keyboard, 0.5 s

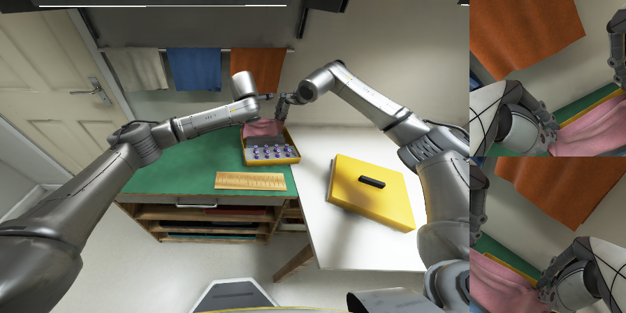R 201 383 619, -11 99 10, -5 -11 99, 0, tips 19 50 132, 26 61 136, 5 57 134, -11 54 131. L 51 383 609, 10 99 11, 8 11 -99, 0, tips 19 -52 132, 27 -62 137, 5 -57 135, -11 -51 132. Base. Head -4 45. Camera 565, 0 72 70, 100 0 0

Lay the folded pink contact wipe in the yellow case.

R> thumb 0 0 -1 B -3 -51 1.0
